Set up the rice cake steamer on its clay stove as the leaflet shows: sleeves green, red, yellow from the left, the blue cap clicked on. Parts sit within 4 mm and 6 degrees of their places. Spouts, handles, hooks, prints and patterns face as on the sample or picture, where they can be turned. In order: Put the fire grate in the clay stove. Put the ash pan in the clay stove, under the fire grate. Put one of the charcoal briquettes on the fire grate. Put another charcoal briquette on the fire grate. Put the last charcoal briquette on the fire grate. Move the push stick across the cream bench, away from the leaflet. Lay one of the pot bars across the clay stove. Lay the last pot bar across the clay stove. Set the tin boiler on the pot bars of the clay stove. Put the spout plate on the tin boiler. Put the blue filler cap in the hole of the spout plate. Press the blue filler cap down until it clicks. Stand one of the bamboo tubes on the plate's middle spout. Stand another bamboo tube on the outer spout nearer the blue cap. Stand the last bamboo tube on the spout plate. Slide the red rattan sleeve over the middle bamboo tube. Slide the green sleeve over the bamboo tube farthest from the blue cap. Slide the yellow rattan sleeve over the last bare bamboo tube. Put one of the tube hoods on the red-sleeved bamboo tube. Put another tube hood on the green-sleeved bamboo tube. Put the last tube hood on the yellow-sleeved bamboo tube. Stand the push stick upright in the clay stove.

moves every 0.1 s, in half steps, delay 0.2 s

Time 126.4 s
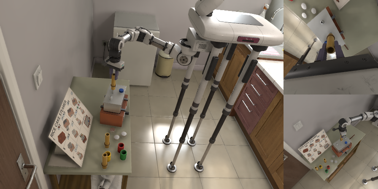C539 R483702534499600499410500544025e517661617

R500526500
R500534500e498510502
R500532502
R500522502
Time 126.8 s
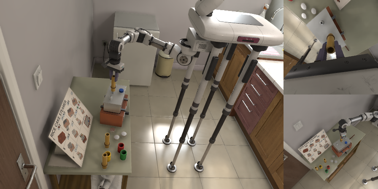C539 R483707534500600499410500544025e517663618

R500512500
R500506500500500500512
hold
hold
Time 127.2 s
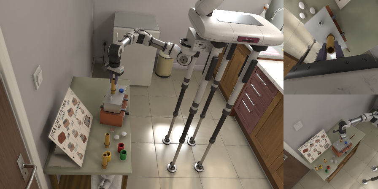C539 R482711535500600499410500544025e517665618

hold
hold
hold
hold
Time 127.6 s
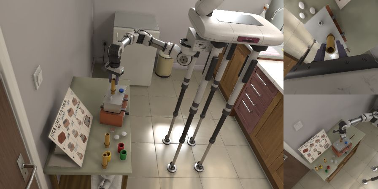C539 R482711535500600499410500544037e517665618

hold
R500486500
R500470500
R500446498
R500432494e505464486
R502446472e500468468
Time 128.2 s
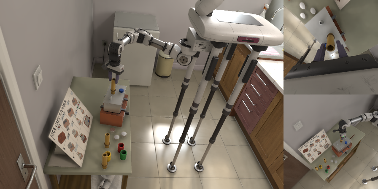C539 R482705535500600499410500544037e517662617

R504474446498500500508e493484451
R504510414496498502500e487504433
R505536394494498504500e485518425
R506554380490496505500e486528419
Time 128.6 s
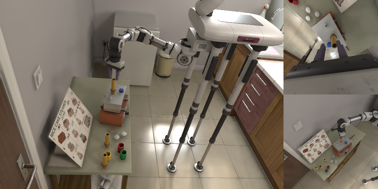C539 R483699525499600498410500543038e516659608

R507560376487496507500e489534421
R505564376485496507500e492540417
R505568378485496507500e496542416
R504574382485496507500e501542422
